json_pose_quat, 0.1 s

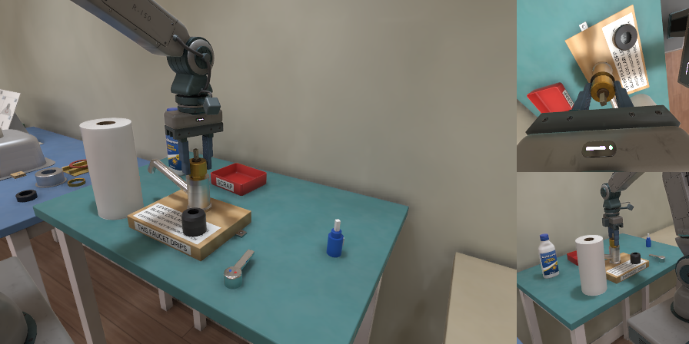R 490 29 134, -1 1 -100, -99 17 1, 41. Camera 101 -495 385, 69 61 -38, 67 -75 1
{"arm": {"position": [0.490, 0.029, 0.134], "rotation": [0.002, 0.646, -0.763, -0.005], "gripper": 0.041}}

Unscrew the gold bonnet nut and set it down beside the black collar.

{"arm": {"position": [0.488, 0.030, 0.134], "rotation": [-0.002, 0.817, -0.577, -0.002], "gripper": 0.031}}
